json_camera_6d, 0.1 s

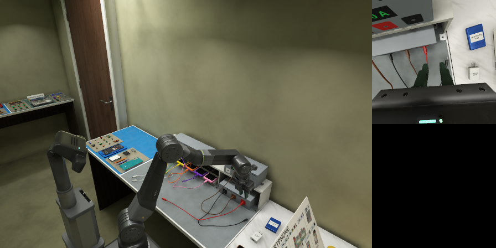R 311 378 1236, 19 80 56, 63 34 -70, 24. Base. Camera 1013, 1 -90 -43
{"arm": {"position": [0.311, 0.378, 1.236], "rotation": [0.756, -0.486, 0.438, 0.627, 0.343, -0.700], "gripper": 0.024}, "base": [0.000, 0.000, 0.000]}

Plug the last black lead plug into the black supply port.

{"arm": {"position": [0.314, 0.420, 1.234], "rotation": [0.801, -0.459, 0.384, 0.564, 0.363, -0.742], "gripper": 0.024}, "base": [0.000, 0.000, 0.000]}
